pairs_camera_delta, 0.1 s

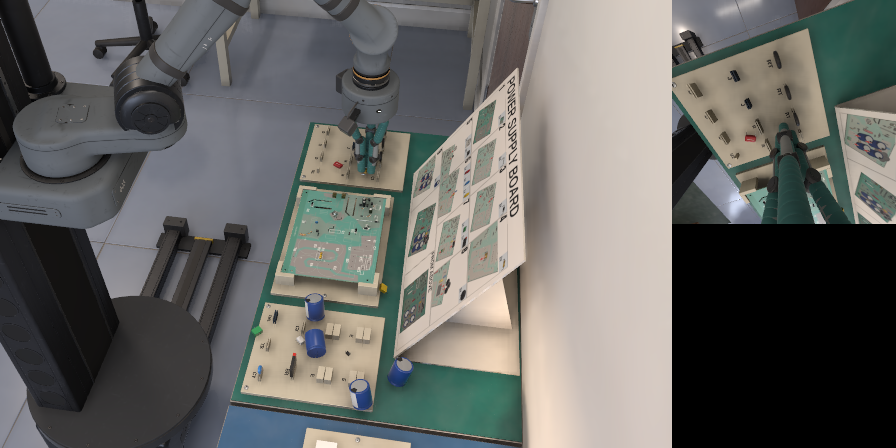R 60 -113 1405, 0 68 73, 97 -19 18, 6. Base. Camera 1775, 0 -68 -73

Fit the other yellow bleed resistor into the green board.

position x=+0 y=-9 z=-10 grip=-6 | base forward=+0 left=+0 turn_left=+0.0
